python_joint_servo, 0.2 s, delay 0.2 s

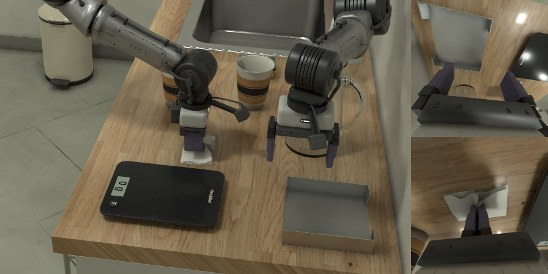R joints 35 15 -94 83 36 -70 -13, 317 -10 927, 0 0 -100, 100 6 0, 3. L joints 18 13 -21 87 18 -99 20, 488 204 1050, 0 0 -100, 0 -100 0, 94. Torso joints 683. Camera 1502 139 1756, -82 -9 -56, -13 99 4
right.servo_j([0.612, 0.259, -1.646, 1.447, 0.637, -1.214, -0.224])
right.gripper.move(0.003)
left.servo_j([0.307, 0.224, -0.366, 1.526, 0.315, -1.735, 0.350])
left.gripper.move(0.094)
torso.move(0.683)

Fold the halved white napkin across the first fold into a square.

right.servo_j([0.627, 0.277, -1.638, 1.510, 0.643, -1.257, -0.207])
right.gripper.move(0.002)
left.servo_j([0.307, 0.224, -0.366, 1.524, 0.315, -1.735, 0.350])
